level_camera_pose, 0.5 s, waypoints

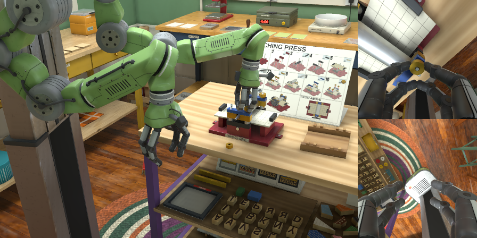R -55 518 873, 0 100 0, -81 0 -59, 48, tips 18 -32 146, 18 32 147, -18 32 146, -18 -32 147. L 209 581 1283, -12 99 -2, 12 0 -99, 18, tips 18 16 146, 18 -17 146, -18 -6 142, -18 5 142. Base. Camera 715, -2 43 90, 100 4 0
R486630468500600500419500441048t500500500i500500500m500500500r500500500 L552645571488599498512500401018t500500500i500500500m500500500r500500500 B500500500

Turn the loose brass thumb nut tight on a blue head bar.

Rt500499500 L553645573489599506452500412003t500479490i501533483m500517490r500482490
